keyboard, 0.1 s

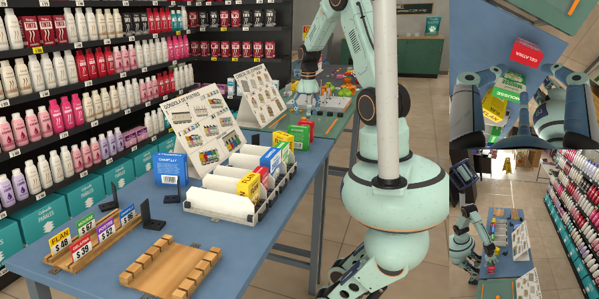R 340 428 1573, 0 100 0, 83 0 -55, 65, tips 0 -40 147, 35 20 146, -35 20 147. Base. Camera 565, -1 35 94, 100 3 0

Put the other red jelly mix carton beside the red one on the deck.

> d4 f3 w9 e5
